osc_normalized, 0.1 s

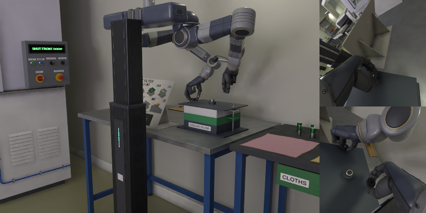R 373 -244 1078, 0 0 -100, 65 76 0, 23, tips 15 25 124, 24 64 126, 6 64 125, -10 43 56, -22 42 51. L 315 -53 1019, -1 0 -100, 65 -76 -1, 22, tips 17 -27 124, 24 -64 125, 7 -64 125, -10 -43 56, -22 -42 51. Base. Camera -962 -1181 1270, 66 73 -17, 74 -67 -1

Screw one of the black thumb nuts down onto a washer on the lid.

[0.000, 0.000, 0.000, 0.000, 0.000, 0.000, 0.83, 0.000, 0.000, 0.000, 0.000, 0.000, 0.000, 0.000, 0.000, 0.000, 0.000, 0.000, 0.000, 0.000, 0.000, 0.000, 0.000, 0.000, 0.000, 0.000, 0.000, 0.000, 0.85, -0.005, 0.077, 0.030, 0.005, -0.042, 0.017, 0.000, -0.044, 0.019, 0.000, 0.000, 0.000, 0.000, 0.000, 0.000, 0.000, 0.000, 0.000]
